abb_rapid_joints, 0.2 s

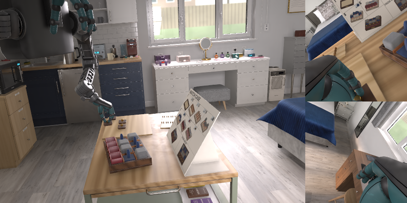R joints 77 67 -49 89 -108 83 -163, 598 -448 606, 0 0 -100, 100 0 0, 96, tips 15 -12 123, 21 106 124, 4 106 125, -13 107 122. L joints -28 38 -51 124 -40 -81 99, 198 180 106, 2 1 -100, -85 -52 -2, 8, tips 15 -35 125, 23 -56 125, 6 -59 126, -10 -41 61. Torso joints 568. Base. Camera 1032 -936 590, -42 87 -28, 91 41 -7
T_ROB_R: MoveAbsJ [76.7,66.6,-48.9,89.4,-107.7,83.4,-163.1], vmax, fine, tool0;
T_ROB_R: g_MoveTo 96.0;
T_ROB_R: Set_thumb [15.0,-12.0,123.1];
T_ROB_R: Set_index [21.1,105.6,124.2];
T_ROB_R: Set_middle [4.0,106.3,125.3];
T_ROB_R: Set_ring [-12.5,106.7,121.6];
T_ROB_L: MoveAbsJ [-28.0,38.1,-50.6,123.8,-39.7,-81.2,98.9], vmax, fine, tool0;
T_ROB_L: g_MoveTo 8.0;
T_ROB_L: Set_thumb [15.2,-34.5,124.5];
T_ROB_L: Set_index [23.4,-56.3,125.2];
T_ROB_L: Set_middle [5.9,-58.8,125.7];
T_ROB_L: Set_ring [-9.8,-41.3,61.2];
Set_torso [567.6];
Set_base [0.0,0.0,0.0];

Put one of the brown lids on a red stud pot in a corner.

T_ROB_R: MoveAbsJ [76.7,66.6,-48.9,89.4,-107.7,83.3,-163.1], vmax, fine, tool0;
T_ROB_R: Set_thumb [14.9,-12.0,123.1];
T_ROB_L: MoveAbsJ [-21.9,27.2,-52.9,120.9,-42.4,-90.2,92.7], vmax, fine, tool0;
T_ROB_L: g_MoveTo 0.0;
T_ROB_L: Set_thumb [15.2,-41.0,122.5];
T_ROB_L: Set_index [22.9,-54.0,124.9];
T_ROB_L: Set_middle [5.8,-55.4,124.4];
T_ROB_L: Set_ring [-9.8,-41.1,60.3];
Set_base [-0.2,-0.1,0.0];
